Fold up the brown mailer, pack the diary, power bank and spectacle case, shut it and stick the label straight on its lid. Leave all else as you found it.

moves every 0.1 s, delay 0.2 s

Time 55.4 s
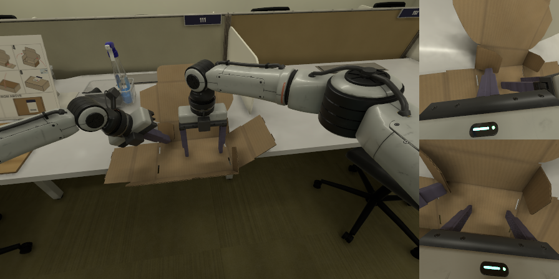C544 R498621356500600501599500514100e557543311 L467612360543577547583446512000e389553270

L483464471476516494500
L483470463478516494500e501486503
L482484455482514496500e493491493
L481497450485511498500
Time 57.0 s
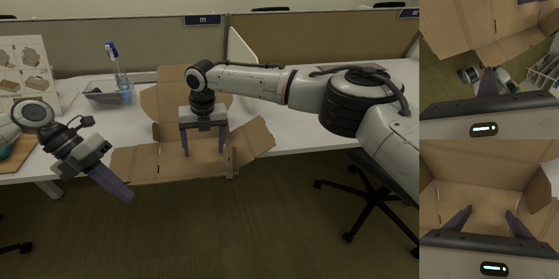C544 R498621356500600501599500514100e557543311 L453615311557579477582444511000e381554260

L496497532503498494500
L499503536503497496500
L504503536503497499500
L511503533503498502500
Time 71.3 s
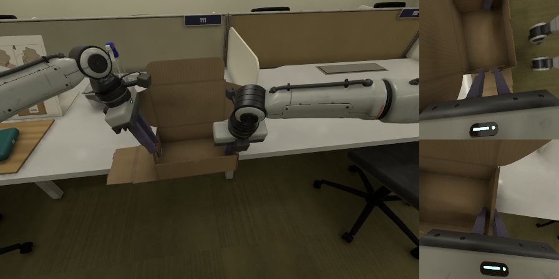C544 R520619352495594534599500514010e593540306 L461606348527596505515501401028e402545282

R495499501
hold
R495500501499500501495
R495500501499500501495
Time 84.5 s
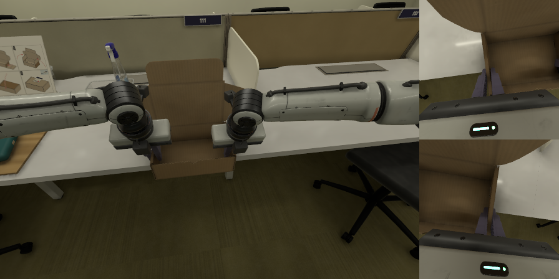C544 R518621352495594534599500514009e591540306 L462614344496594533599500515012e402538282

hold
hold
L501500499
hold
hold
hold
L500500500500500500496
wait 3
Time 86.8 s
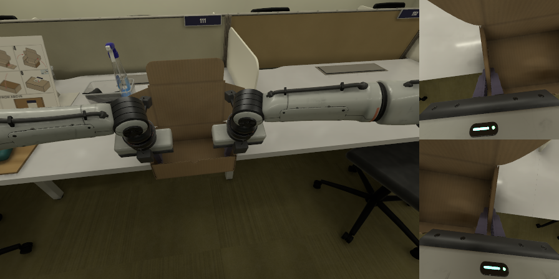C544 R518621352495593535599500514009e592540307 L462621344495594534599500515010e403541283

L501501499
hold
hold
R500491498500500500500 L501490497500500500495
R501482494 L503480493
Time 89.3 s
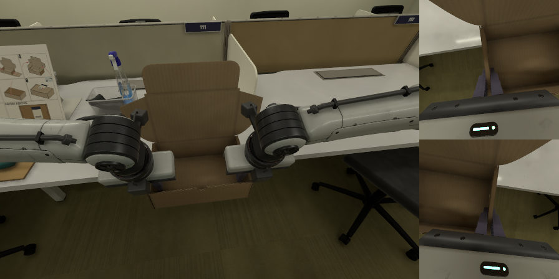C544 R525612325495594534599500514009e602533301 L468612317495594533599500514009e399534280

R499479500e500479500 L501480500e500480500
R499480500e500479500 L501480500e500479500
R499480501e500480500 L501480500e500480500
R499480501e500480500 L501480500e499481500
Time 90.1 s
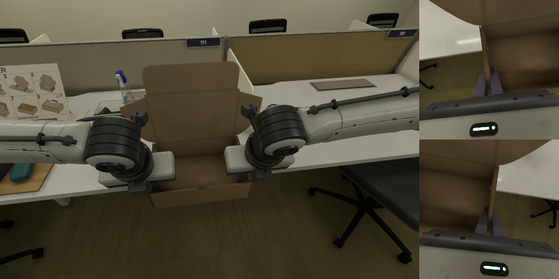C544 R525612325495594534599500514009e602534301 L468612317495594533599500515009e399534280

R499494501e499492501 L501494501
hold
hold
hold
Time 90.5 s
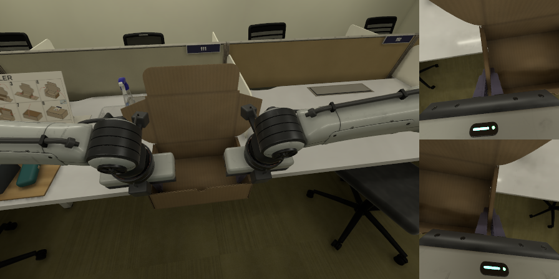C544 R525614325495594534599500514009e602536301 L468614317495594533599500515009e399536280

hold
hold
B500500504
B500500511
B500500519
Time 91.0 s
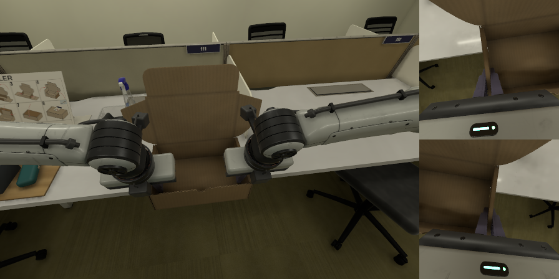C544 R525614325495594534599500514009e602535301 L468614317495594533599500515009e399536280

B500500528
L500499500 B500500536
B500500543
B500500550
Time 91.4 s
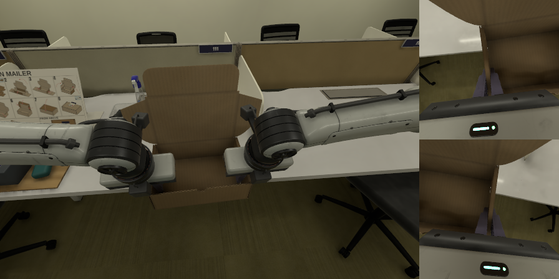C544 R525614325495594534599500514009e602535301 L468613317495594533599500515009e399536280

R499500500 L500500500 B500500557
B500500562
R498500500 B500500567
B500500572
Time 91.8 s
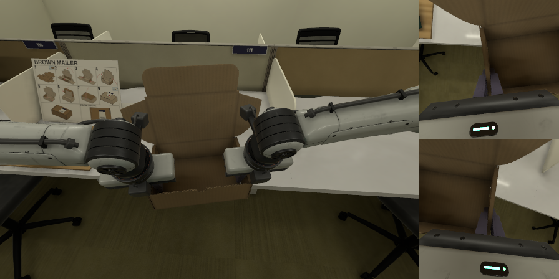C544 R525614325495594534599500514009e602535301 L468614317495594533599500515009e399536280

B500500576
L501499499 B500500579
B500500581
B500500582
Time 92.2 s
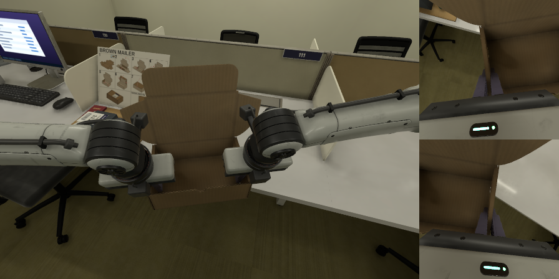C544 R524614325495594534599500514009e602535301 L468614317495594533599500515009e399536279

B500500582
B500500581
B500500580
B500500578
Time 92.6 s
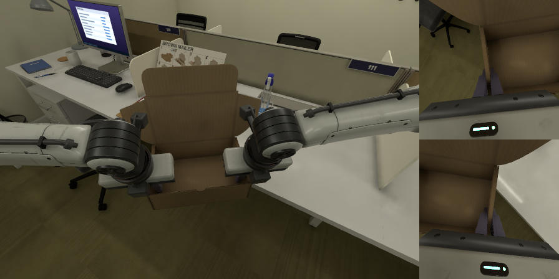C544 R524614325495594534599500514009e602535301 L468614317495594533599500515009e399536279

B500500575
B500500570
B500500565
B500500560
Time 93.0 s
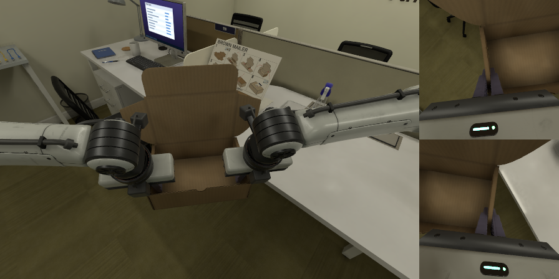C544 R524614325495594534599500514009e602535301 L468613317495594533599500515009e399536279

R500500500 B500500554
B500500547
B500500540
B500500533
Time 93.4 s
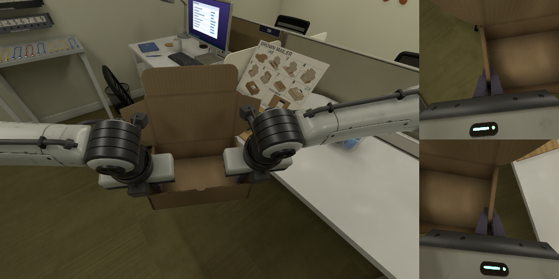C544 R524614325495594534599500514009e602535301 L468613317495594533599500515009e399536279

R500500500 B500500525
R501500500 L502500500 B500500516
L503500501 B500500507
B503500502
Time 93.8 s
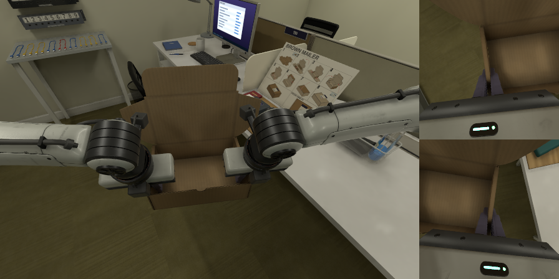C544 R525614325495594534599500514009e602535301 L468613317495594533599500515009e399536280

L501499500 B510500500
B520500500
B530500500
R499501501500500500500 B538500500
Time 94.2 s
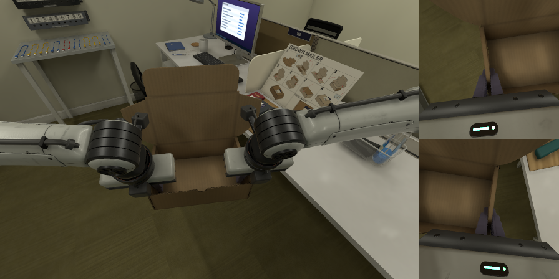C544 R525614325495594535599500514009e602536302 L468613317495594534599500515009e399536280

B545500500
B552500500
B558500500
B563500500
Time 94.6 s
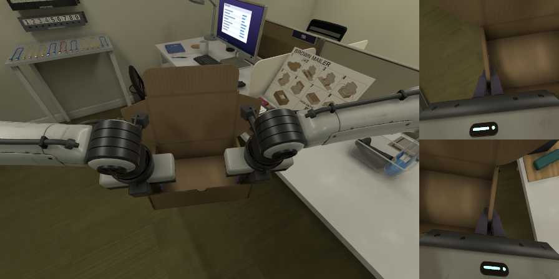C544 R525614325495594534599500514009e602536301 L468613317495594533599500514009e399536280

B566500500
B568500500
B568500500
B568500500
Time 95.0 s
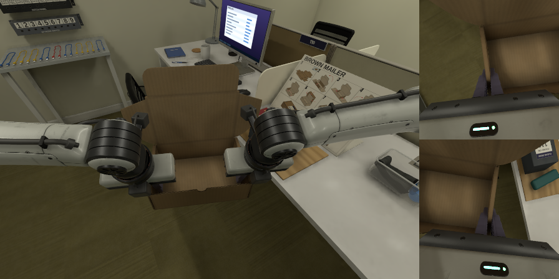C544 R525614325495594534599500514009e602535301 L468613317495594533599500514009e399536280

B566500499
B563500499
B559500500
B553500500
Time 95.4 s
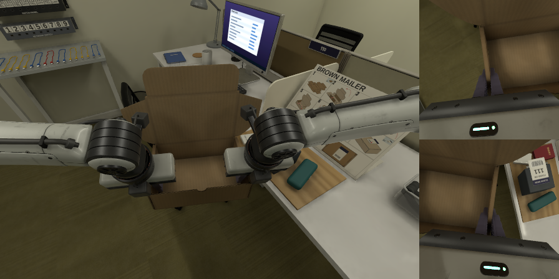C544 R525614325495594534599500514009e602535301 L468613317495594533599500514009e399536279

B546500500
B538500500
R500499499 B530500500
B522500500
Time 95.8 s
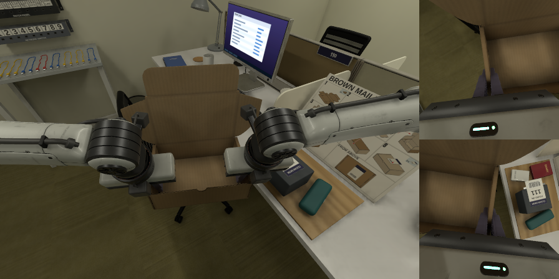C544 R525614325495594534599500514009e602535301 L468614317495594533599500514009e399536279

B513500500
B504500499
B500500494
B499500486
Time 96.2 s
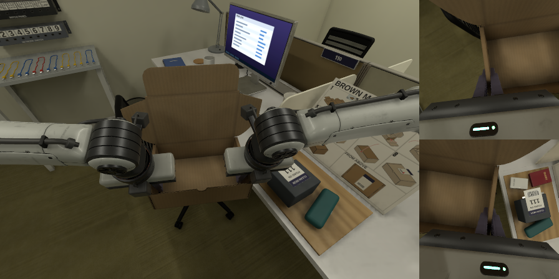C545 R525614325495594534599500514009e602535300 L468614317495594533599500514009e399536279

B500500477
L501500501 B500500469
R500500500 B501500461
L502500500 B501500454
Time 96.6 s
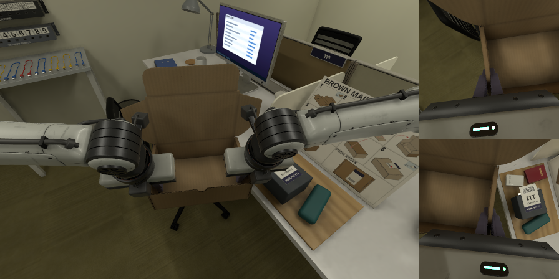C544 R525614325495594534599500514009e602535301 L468613317495594533599500514009e399536280

B500500447
R500500500 B500500441
B500500435
L501499500 B500500430
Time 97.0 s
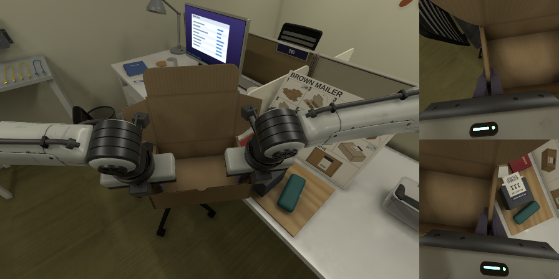C544 R525614325495594534599500514009e602535301 L468614317495594533599500514009e399536280

B500500426
R500500500 B500500422
B500500420
L501500500 B500500419
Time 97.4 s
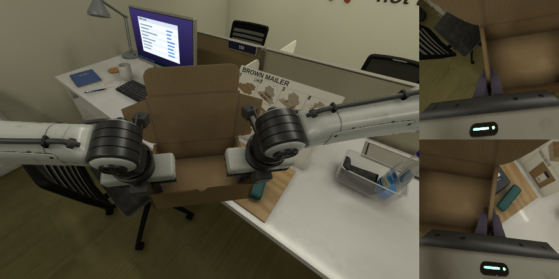C544 R525614325495594534599501514009e603535301 L468613317495594533599500514009e399536280

B500500418
B500500418
B500500419
B500500421
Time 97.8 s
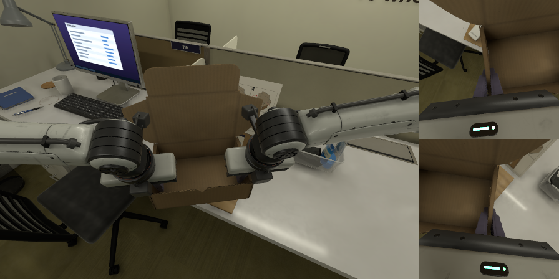C544 R525614325495594534599501514009e603535301 L468613317495594533599500514009e399536280

B500500423
B500500427
B500500432
B500500437
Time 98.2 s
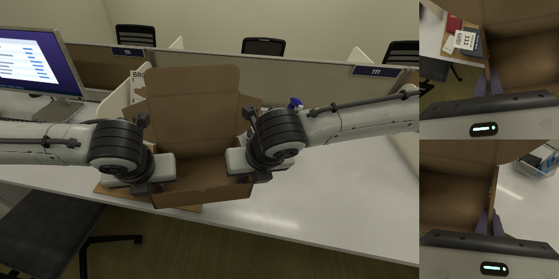C544 R525614325495594534599501514009e603535301 L468614317495594533599500514009e399536280

B500500442
B500500449
B500500456
R498500500 B500500464
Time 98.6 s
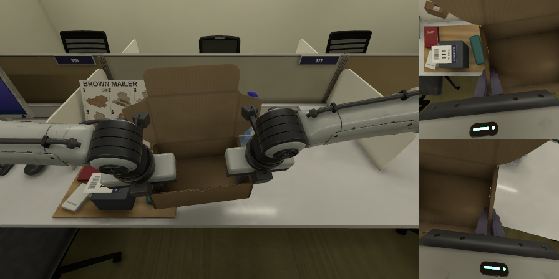C544 R525614325495594534599501514009e603535301 L468614317495594533599500514009e399536280

L500499500 B500500471
B500500479
L500499500 B500500488
R498500500
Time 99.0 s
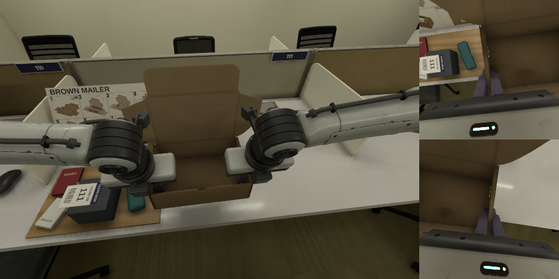C544 R525614325495594534599501514009e602536301 L468613317495594533599500514009e399536280

L500500500
hold
hold
R500515512 L502515512
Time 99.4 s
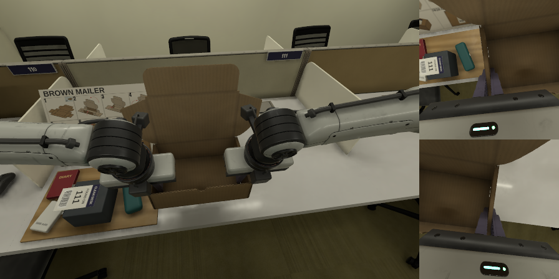C544 R525614325495594534599500514009e602536301 L468614317495594533599500514009e399536280

R501531524 L503531524
R501538530 L503538529
R501537530 L503537529
R501537529e491516504 L503537528e515518508
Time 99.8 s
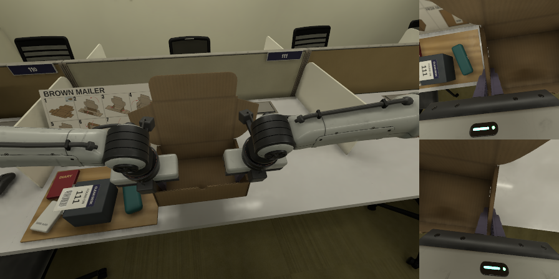C544 R525624333495594533599501514009e601541301 L468624325495594533599500514009e402542282

R501537528e490516504 L503537527
R501538524e488518504 L503537524501500500500
R500538519e489518503 L503537518
R500534511 L502534510
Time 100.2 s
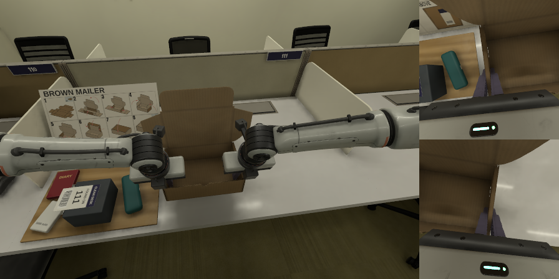C544 R526641345494594534599501514009e597549303 L469641337495594533599500514009e409551285

R499528504 L502529504
R499522501 L501522500
R499515500501500500523 L501515500500500500523
R499507500 L502508499
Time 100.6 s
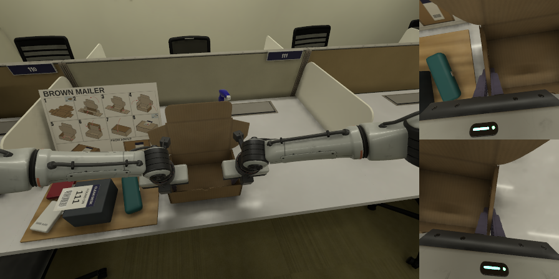C544 R526653348495594534599500514009e593556304 L469653340495594533599500515009e412558285

R499502500
L501500499500500499500
hold
hold
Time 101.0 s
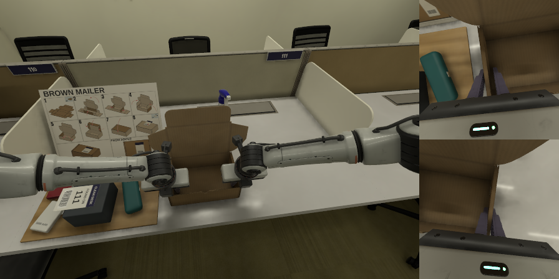C544 R526655348495594535599500514029e592557304 L470655340496594534599500514032e413559285

hold
hold
R500477500 L499478500500500501500
R500454500e510474501 L498455501e491473502
R500443501e511468500 L498446501e489468501
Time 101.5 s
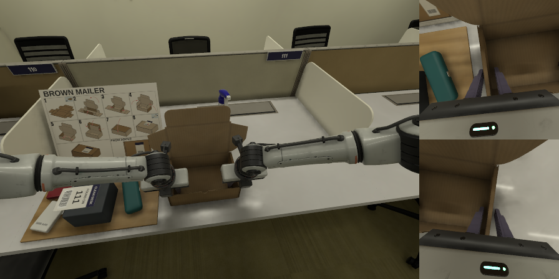C544 R526652347495594535599500514032e594555303 L470652339495594533599500514032e412558285

R502444501e511470498 L497451499499500500529e490473499
R510444504e516471494 L489464496e486478495
R518444506e521472490 L480477493499500500540e491488496
R524445508e523474486 L474490490498500500540e478491487
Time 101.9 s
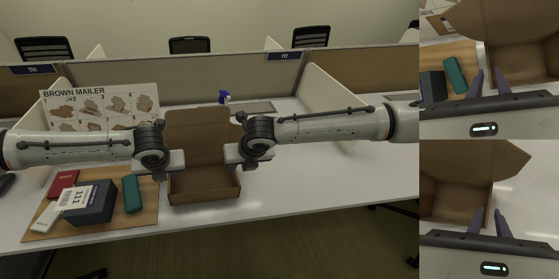C544 R528627349494593535599500514032e600542302 L467631339495594533599500514035e406546284

R527447510500499500500e523476484 L471497490498500499540e475496484
R525452512500493500500 L462501490497499500540e470498478
R520459514499485499503 L452501492496499500533e468496474
R511472516499477499500 L443501496496499500500e468497470
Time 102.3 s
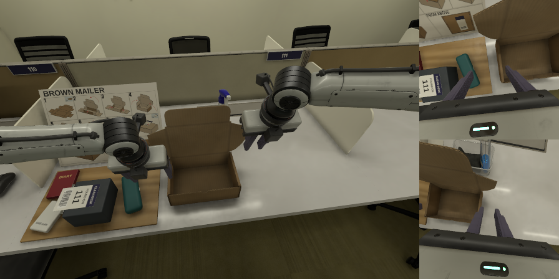C544 R538604353493593535598501519032e610532295 L454629335495595530599500515115e395543277

R504484516499470499505 L437502501496499500500e470496469
R499493516500467499500 L435502504496499500500
R496500515500465498503 L435502505496499499500
R493501516500462498500 L435500506496499499500
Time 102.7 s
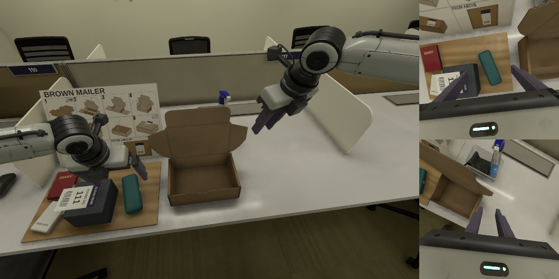C544 R541596359480594528582500557037e613531293 L428629334496597525599500516128e383542264

R492504515500460499500 L435503505495500500500
R491505516500459499500 L435502505496500500500e493500489
R492505517500459499505 L436501506496499500500e496499493
R492504517500460499500 L436502506496499500500e500501499
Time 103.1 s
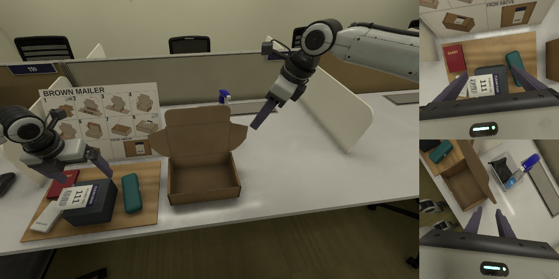C544 R538597366470595512537500593040e605534299 L399630336498598518599499516128e377542256

R493504516501463498500 L441502505496500501500e503504505
R496502510501476499500 L462501503498500501500e503502505
hold
L499499500
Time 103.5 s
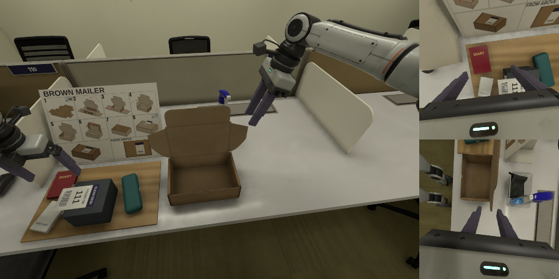C544 R535599372469595495487501599045e589537307 L376631338498599513599499517128e378544256

R501501501501500499500
hold
hold
hold
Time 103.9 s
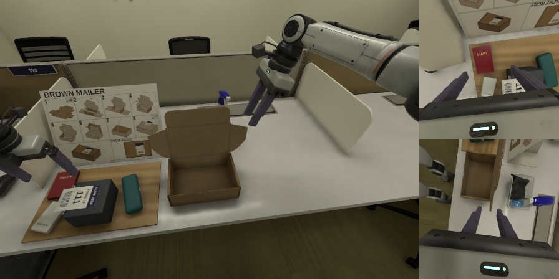C544 R535599372469595496486500599045e588537307 L376631338497599513599500517128e378544256

hold
R501499500
R501499499 L500499500
hold
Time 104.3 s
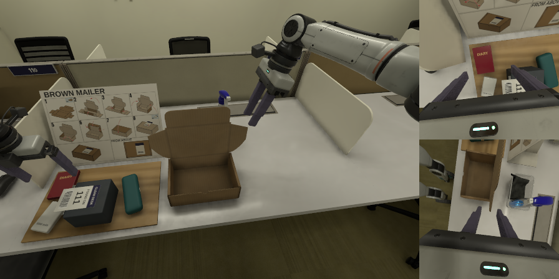C544 R535599372469595496486500599045e588537307 L376631338497599514599500517128e378544256

hold
hold
L492503496512499502477
L487505493523499504472
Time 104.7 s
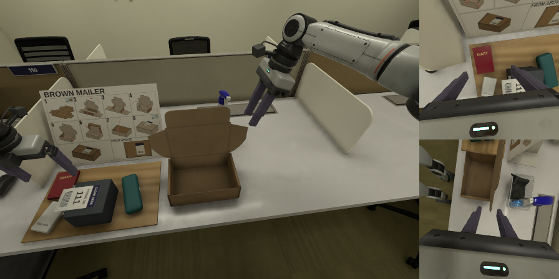C544 R535599372469595496486500599045e588537307 L376631338497599514599500517128e378544256

L489509494520499503500
L495515502512500501500
L497528511505500501500
L496536515
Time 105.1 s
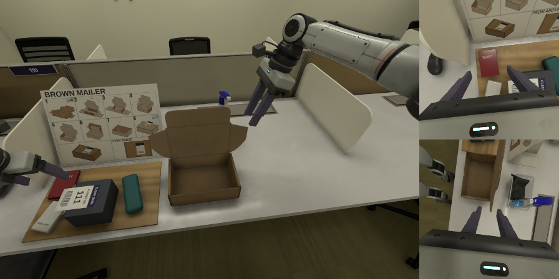C544 R535599372469595496486500599045e588537307 L371635337492592539598500519100e371546241

L497533515
L498527512
L498521509
L498517507500500500460
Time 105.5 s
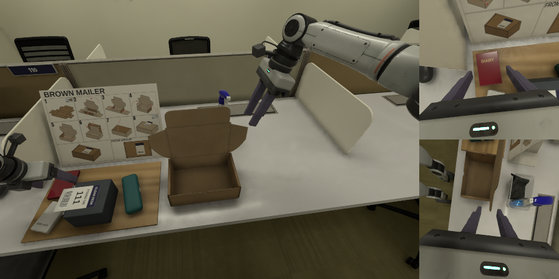C544 R535599372469595496486500599045e588537307 L370649343492592540598500519100e375552250

L499509504500500500460e504501507
L500502502501500500460e500498502
hold
L500500499500500500460
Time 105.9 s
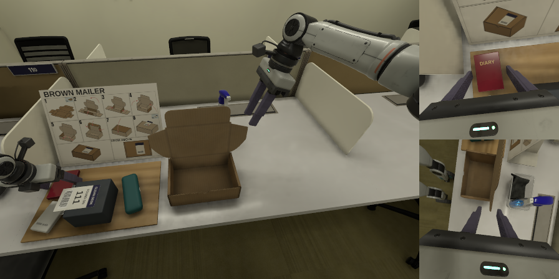C544 R535598372469595496486500599045e588537307 L370653345492591540598500519091e377553253

L500500499500500500460
R500500500 L500500500500500500490
L500500500500500500490
L500500500499500500490
hold
L500498500500500500500
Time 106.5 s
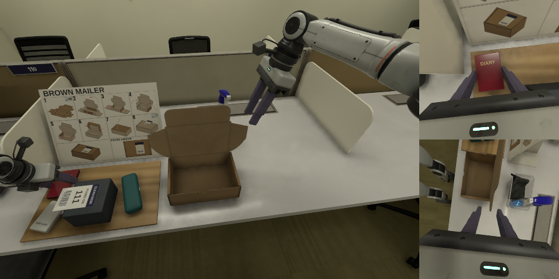C544 R535598372469595496486500599045e588536307 L370652345492591540598500519074e377553253

L500486500
L500472500
L500464500
L500461500
